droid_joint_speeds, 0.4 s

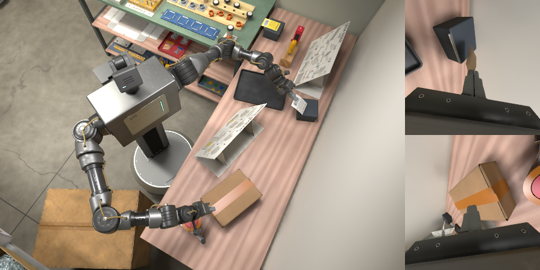R joints 87 22 -98 87 -38 3 -5, 620 0 976, 21 64 -74, -26 -69 -68, 0. L joints 143 123 -133 91 -37 -11 -29, 415 760 945, 81 24 -54, 54 6 84, 0. Torso joints 764. Base. Camera 753 -125 2342, -32 22 -92, 60 80 -2

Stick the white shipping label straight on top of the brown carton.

[0.00, 0.00, 0.00, 0.01, 0.00, 0.00, 0.00, 1.00, -0.38, -0.78, 0.25, -0.28, -0.84, 0.86, -0.23, 1.00, -0.003, 0.000, 0.000, 0.000]
